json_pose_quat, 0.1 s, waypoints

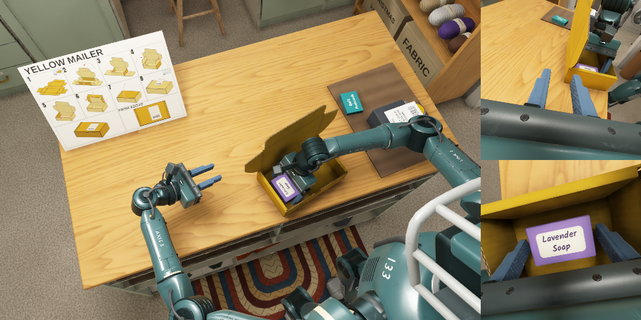R 440 23 25, 1 34 -94, 100 -1 0, 97. L 556 206 162, -2 -94 -35, -100 1 1, 30. Base. Camera 209 344 1139, 32 -21 -92, -55 -84 0
{"right": {"position": [0.440, 0.023, 0.025], "rotation": [0.119, -0.700, -0.694, -0.122], "gripper": 0.097}, "left": {"position": [0.556, 0.206, 0.162], "rotation": [0.410, 0.580, -0.581, 0.398], "gripper": 0.030}, "base": [0.000, 0.000, 0.000]}

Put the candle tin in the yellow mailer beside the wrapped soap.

{"right": {"position": [0.435, 0.006, 0.089], "rotation": [0.119, -0.701, -0.693, -0.119]}, "base": [0.001, 0.000, 0.001]}
